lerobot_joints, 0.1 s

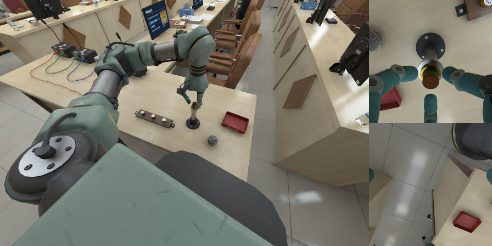R joints -15 131 29 110 -81 101 93, 380 -346 358, 0 0 -100, 0 100 0, 142, tips 0 -82 147, 71 41 147, -71 41 147. L joints 84 44 -74 111 -136 128 129, 462 210 172, 0 0 -100, -30 95 0, 37, tips 0 25 147, 23 -13 147, -24 -14 147. Torso joints 347. Base. Head 31 54. Camera 88 37 572, 50 31 -81, 52 -86 0
{"right_j1.pos": -15.2, "right_j2.pos": 131.1, "right_j3.pos": 28.7, "right_j4.pos": 110.1, "right_j5.pos": -81.4, "right_j6.pos": 100.8, "right_j7.pos": 92.8, "right_grip.pos": 100, "right_thumb_x.pos": 0.0, "right_thumb_y.pos": -81.8, "right_thumb_z.pos": 146.7, "right_index_x.pos": 70.7, "right_index_y.pos": 40.8, "right_index_z.pos": 146.7, "right_middle_x.pos": -70.7, "right_middle_y.pos": 40.8, "right_middle_z.pos": 146.7, "left_j1.pos": 84.2, "left_j2.pos": 43.9, "left_j3.pos": -74.4, "left_j4.pos": 111.3, "left_j5.pos": -135.5, "left_j6.pos": 127.8, "left_j7.pos": 128.9, "left_grip.pos": 26, "left_thumb_x.pos": 0.0, "left_thumb_y.pos": 25.3, "left_thumb_z.pos": 147.0, "left_index_x.pos": 22.9, "left_index_y.pos": -13.1, "left_index_z.pos": 146.9, "left_middle_x.pos": -23.8, "left_middle_y.pos": -13.5, "left_middle_z.pos": 146.5, "t1.pos": 346.9, "forward.pos": 0.0, "left.pos": 0.0, "turn_left.pos": 0.0, "pan.pos": 31.2, "tilt.pos": 53.9}

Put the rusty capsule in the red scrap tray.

{"right_j1.pos": -15.1, "right_j2.pos": 131.1, "right_j3.pos": 28.6, "right_j4.pos": 110.1, "right_j5.pos": -81.4, "right_j6.pos": 100.8, "right_j7.pos": 92.8, "right_grip.pos": 100, "right_thumb_x.pos": 0.0, "right_thumb_y.pos": -81.8, "right_thumb_z.pos": 146.7, "right_index_x.pos": 70.7, "right_index_y.pos": 40.8, "right_index_z.pos": 146.7, "right_middle_x.pos": -70.7, "right_middle_y.pos": 40.8, "right_middle_z.pos": 146.8, "left_j1.pos": 82.9, "left_j2.pos": 44.0, "left_j3.pos": -74.4, "left_j4.pos": 111.5, "left_j5.pos": -136.1, "left_j6.pos": 126.8, "left_j7.pos": 129.4, "left_grip.pos": 24, "left_thumb_x.pos": 0.0, "left_thumb_y.pos": 25.4, "left_thumb_z.pos": 147.0, "left_index_x.pos": 22.2, "left_index_y.pos": -12.8, "left_index_z.pos": 146.9, "left_middle_x.pos": -21.8, "left_middle_y.pos": -12.6, "left_middle_z.pos": 146.5, "t1.pos": 346.9, "forward.pos": 0.0, "left.pos": -0.1, "turn_left.pos": 0.0, "pan.pos": 31.2, "tilt.pos": 53.9}
